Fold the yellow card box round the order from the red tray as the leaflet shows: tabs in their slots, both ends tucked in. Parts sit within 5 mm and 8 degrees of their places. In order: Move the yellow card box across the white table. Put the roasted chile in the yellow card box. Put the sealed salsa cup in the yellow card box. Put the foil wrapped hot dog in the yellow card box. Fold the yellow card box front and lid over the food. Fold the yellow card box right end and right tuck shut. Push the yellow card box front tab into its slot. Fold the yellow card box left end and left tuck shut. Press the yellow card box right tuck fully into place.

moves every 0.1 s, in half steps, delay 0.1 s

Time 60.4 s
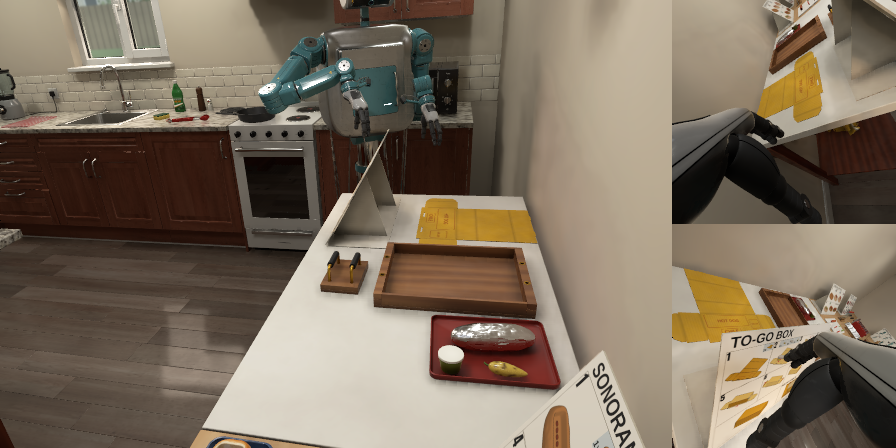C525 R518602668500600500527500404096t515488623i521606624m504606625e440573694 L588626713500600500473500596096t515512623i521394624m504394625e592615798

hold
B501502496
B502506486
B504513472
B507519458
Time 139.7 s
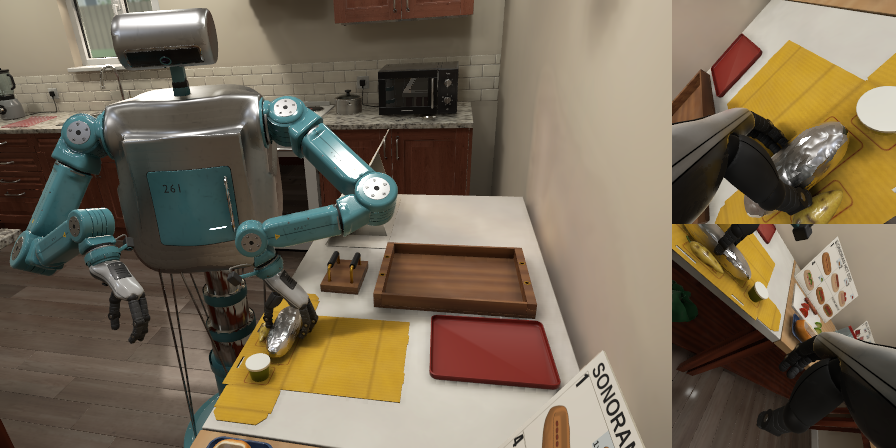C525 R387641443483596477582500443059t515510624i521584625m504584625e316622498 L463662466478597505405477520061t515492624i521417625m504417625e517599491

hold
hold
R525498492504498498500 L500480502
R554498484508494495500 L498458500e505480490
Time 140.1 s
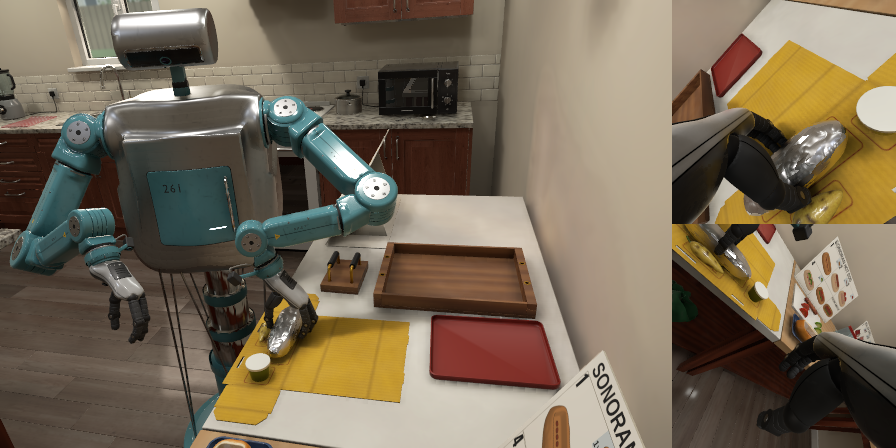C525 R387641443483596477582500443059t515510624i521584625m504584625e316622498 L463662466478597505405477520059t515490624i521417625m504417625e517599491

R580496479513492493500 L500434496e509468487
R595496474517490491500 L507424491500504500500
R603494471517490489500 L520438474500518500500t500501500
R605494471517490489500e579478448 L534462453498530498500
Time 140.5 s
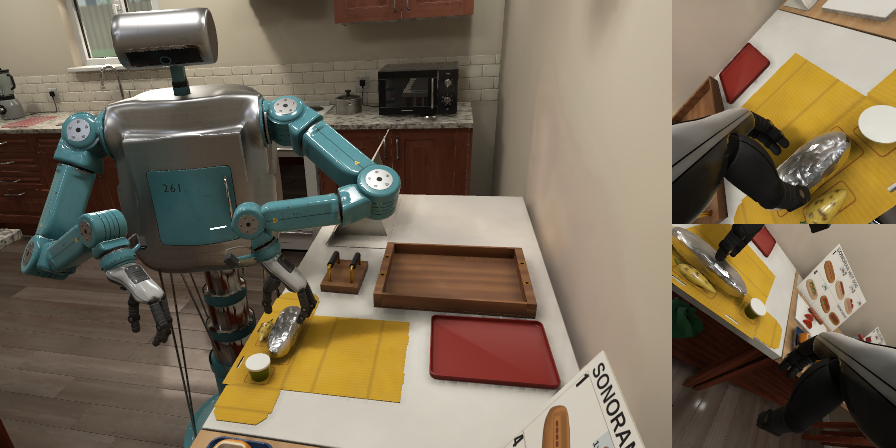C525 R402640439489598485585501447059t515510624i521584625m504584625e330622489 L464650465478597504405477521057t515489624i521417625m504417625e518593489

R601496472517490489500e569468448 L541482443498536498500
R595496474515490489500e568468460 L541492439498538498500
R574496478511492491500 L541496439496538498500
R553496486507496493500 L541496441496538498500
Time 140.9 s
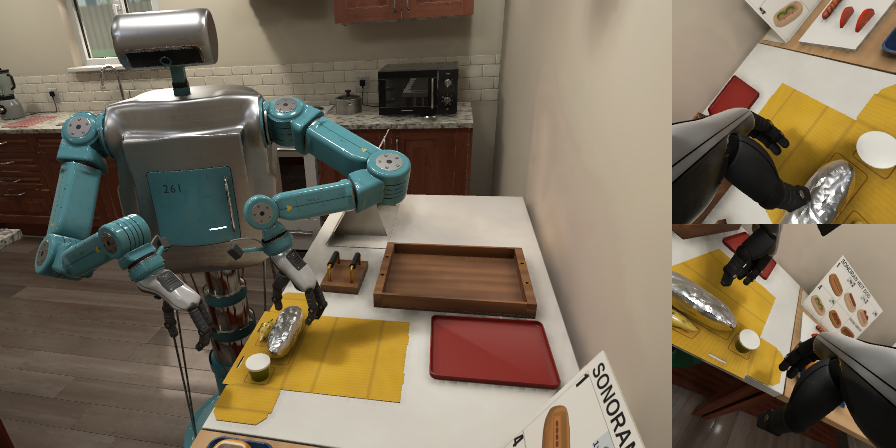C525 R426639432498600498589501455059t515510624i521584625m504584625e349615477 L472644452481598509414479546058t515489624i521417625m504417625e525584491

R527498492504498496500 L541496443496540498500
L541496441496540500500
L541496441496538500500
R500500500 L541496441496538498500
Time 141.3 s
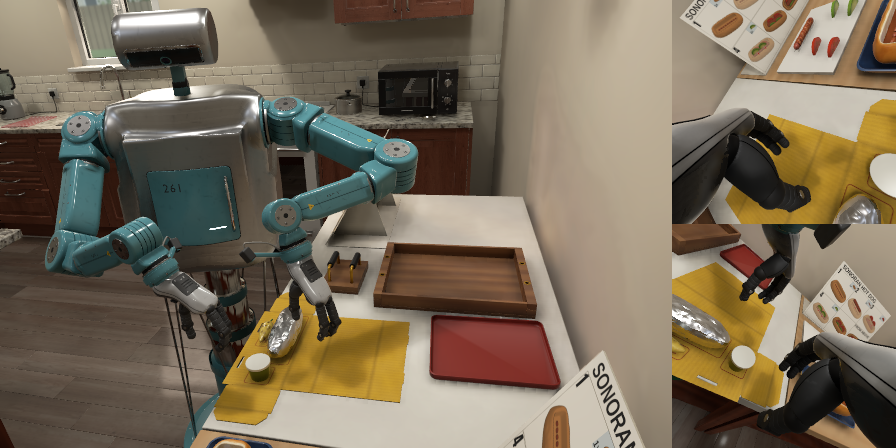C525 R431639431500600500590501456059t515510624i521584625m504584625e352614476 L481644440485598512431481569058t515489624i521417625m504417625e529580495

L541496441496538498500
L541498441496538498500e508482505
L541498441496538498500
L541496441494538497500
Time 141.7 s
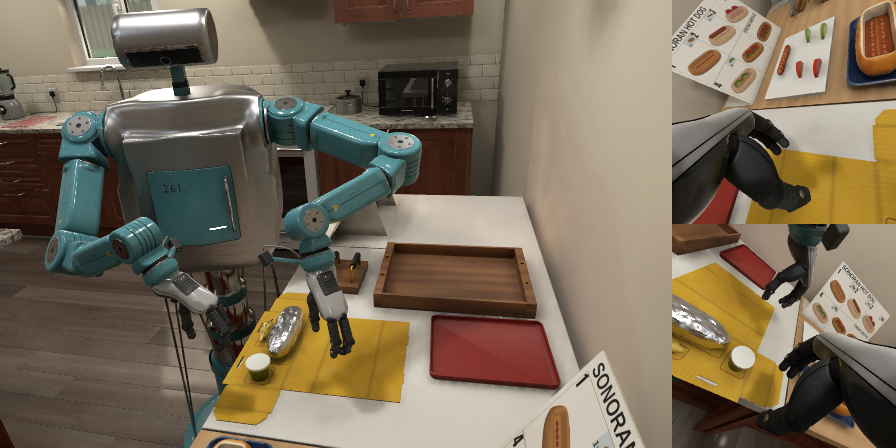C525 R431639431500600500590500456059t515510624i521584625m504584625e352614476 L490643427491599514452484586058t515489624i521417625m504417625e531577496

L541496441494538499500
L541496441496538500500
L541496441496538498500
L541496443496538498500
